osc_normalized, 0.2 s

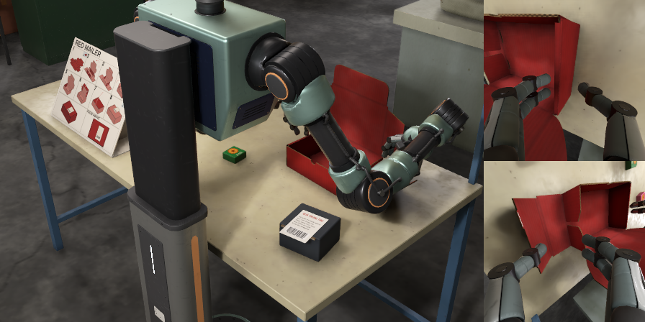R 487 -229 137, 0 57 -82, 17 81 56, 51, tips 0 -35 146, 12 33 147, -12 34 147. L 501 130 93, 7 -42 -90, 3 91 -42, 39, tips 0 29 145, 12 -27 146, -12 -28 146. Base. Camera -774 -1050 1048, 56 64 -52, 75 -66 -3

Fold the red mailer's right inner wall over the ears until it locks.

[-0.002, -0.171, -0.081, -0.074, -0.153, 0.087, 0.20, 0.000, 0.000, 0.000, 0.000, 0.000, 0.000, 0.000, 0.000, 0.000, 0.004, 0.027, 0.011, 0.017, 0.078, -0.040, 0.37, 0.000, 0.000, 0.000, 0.000, 0.000, 0.000, 0.000, 0.000, 0.000, 0.000, 0.000, 0.000]
